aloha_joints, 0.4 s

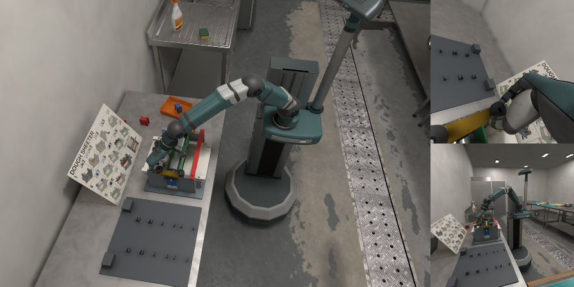R joints 55 40 73 30 -1, 470 -570 198, -1 0 -100, 57 -82 0, 15, tips 16 24 124, 15 63 125, 7 45 63. Torso joints 645. Base. Camera 1099 -242 1305, -59 -7 -80, -14 99 2
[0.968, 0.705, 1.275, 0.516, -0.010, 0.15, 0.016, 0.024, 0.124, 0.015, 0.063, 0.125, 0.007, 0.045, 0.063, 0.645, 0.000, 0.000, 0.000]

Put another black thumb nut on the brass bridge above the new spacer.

[0.968, 0.705, 1.278, 0.514, -0.010, 0.24, 0.016, 0.018, 0.124, 0.015, 0.069, 0.125, 0.007, 0.045, 0.063, 0.645, 0.000, 0.000, 0.000]
